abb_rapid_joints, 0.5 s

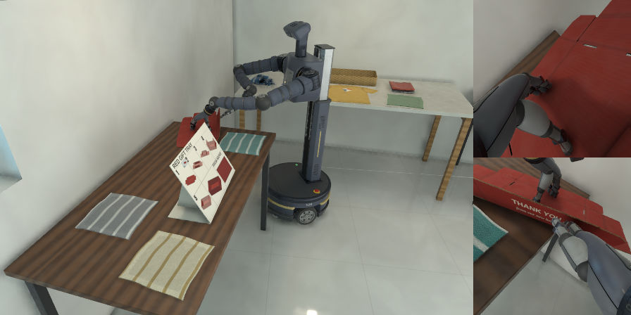R joints 77 26 -100 119 31 -81 122, 477 10 816, 7 33 -94, 97 -24 -1, 31, tips 56 104 74, 27 143 97, 5 155 101, -18 145 98, -40 123 85. L joints 75 16 -84 55 71 -46 11, 712 46 798, 0 0 -100, -85 53 0, 96, tips 15 13 121, 21 -106 124, 4 -106 126, -13 -107 121, -28 -104 102. Torso joints 615. Base. Camera 920 1997 1703, -19 -85 -50, -97 22 -1
T_ROB_R: MoveAbsJ [77.1,25.7,-100.0,118.6,31.0,-80.5,122.1], vmax, fine, tool0;
T_ROB_R: g_MoveTo 30.5;
T_ROB_R: Set_thumb [55.6,103.6,74.4];
T_ROB_R: Set_index [26.8,143.4,96.5];
T_ROB_R: Set_middle [5.2,154.8,100.7];
T_ROB_R: Set_ring [-17.8,144.9,97.5];
T_ROB_R: Set_little [-39.9,123.5,84.9];
T_ROB_L: MoveAbsJ [75.2,15.6,-84.5,55.2,70.8,-46.4,10.7], vmax, fine, tool0;
T_ROB_L: g_MoveTo 96.0;
T_ROB_L: Set_thumb [15.2,13.4,120.8];
T_ROB_L: Set_index [21.3,-105.7,124.0];
T_ROB_L: Set_middle [4.2,-106.2,125.7];
T_ROB_L: Set_ring [-12.5,-106.7,121.2];
T_ROB_L: Set_little [-28.1,-104.2,102.3];
Set_torso [614.6];
Set_base [0.0,0.0,0.0];

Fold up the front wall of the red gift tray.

T_ROB_R: MoveAbsJ [77.1,23.7,-106.7,121.3,21.6,-78.5,117.2], vmax, fine, tool0;
T_ROB_R: g_MoveTo 33.9;
T_ROB_R: Set_thumb [56.2,103.3,74.9];
T_ROB_R: Set_index [26.7,143.5,96.5];
T_ROB_R: Set_middle [8.1,161.2,89.1];
T_ROB_R: Set_ring [-17.1,145.6,96.9];
T_ROB_R: Set_little [-40.2,123.0,85.8];
T_ROB_L: MoveAbsJ [74.6,15.6,-84.6,54.8,71.2,-46.5,10.2], vmax, fine, tool0;
T_ROB_L: Set_thumb [15.8,15.6,120.2];
T_ROB_L: Set_index [21.4,-106.7,124.0];
T_ROB_L: Set_middle [4.2,-100.4,125.9];
T_ROB_L: Set_ring [-12.4,-105.9,121.9];
T_ROB_L: Set_little [-28.5,-104.2,102.0];
Set_torso [613.6];
